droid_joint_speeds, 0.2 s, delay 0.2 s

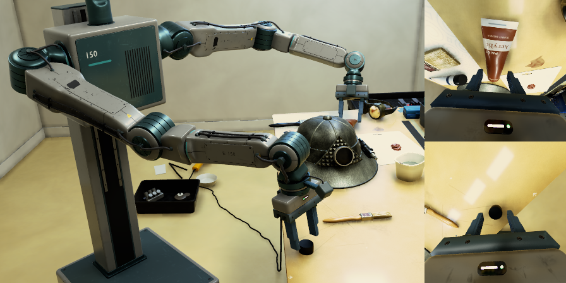R joints 65 -21 30 -6 -88 -161, 796 47 36, 13 9 -99, 0 -100 -9, 54. L joints -14 83 66 123 -74 -97, 443 721 37, 27 -46 -85, 88 47 3, 54. Torso joints 626. Camera 1359 -632 648, -73 57 -39, 64 77 -7

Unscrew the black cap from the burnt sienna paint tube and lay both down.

[0.04, -0.02, 0.30, 0.00, -0.34, -0.02, 0.51, 1.09, -0.34, -0.56, -0.90, -0.81, -0.05, 0.51, 0.000]
